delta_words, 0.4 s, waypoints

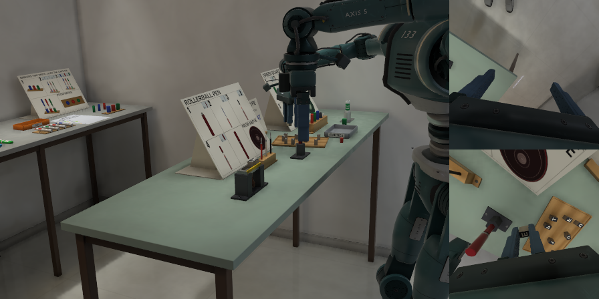R 233 417 1910, 0 100 0, -35 0 94, 19. L 148 236 996, 0 100 0, -8 0 -100, 110. Base. Camera 543, -1 27 96, 100 4 0

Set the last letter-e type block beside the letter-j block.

R left 61 up 31 near 132 ccw 12 close 19 L right 0 B500500500
